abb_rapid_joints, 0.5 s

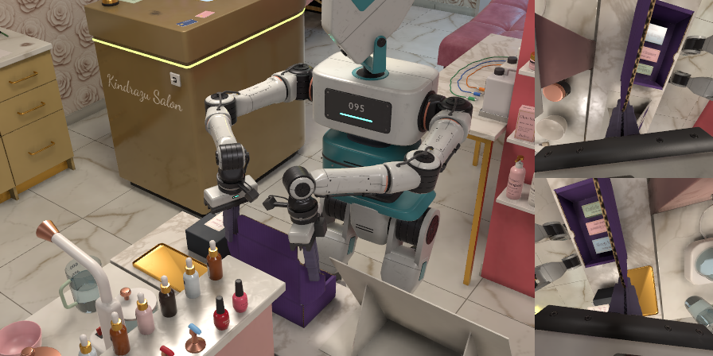R joints 93 17 -87 63 -92 102 -19, 558 -145 184, -6 -12 -99, 90 -43 0, 2. L joints 90 10 -82 54 -99 104 -31, 579 119 183, -4 13 -99, -96 -29 0, 2. Torso joints 374. Base. Camera 1632 739 1233, -69 -49 -53, -56 83 -4
T_ROB_R: MoveAbsJ [92.8,17.4,-86.9,63.3,-92.0,102.2,-18.7], vmax, fine, tool0;
T_ROB_R: g_MoveTo 1.7;
T_ROB_L: MoveAbsJ [90.4,9.8,-81.5,53.5,-99.0,103.9,-30.6], vmax, fine, tool0;
T_ROB_L: g_MoveTo 1.7;
Set_torso [374.4];
Set_base [0.0,0.0,0.0];

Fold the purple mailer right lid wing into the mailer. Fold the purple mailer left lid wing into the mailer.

T_ROB_R: MoveAbsJ [92.2,17.5,-85.7,64.2,-89.9,103.1,4.5], vmax, fine, tool0;
T_ROB_R: g_MoveTo 0.0;
T_ROB_L: MoveAbsJ [89.5,10.6,-79.8,55.7,-97.4,105.4,-6.7], vmax, fine, tool0;
T_ROB_L: g_MoveTo 0.0;
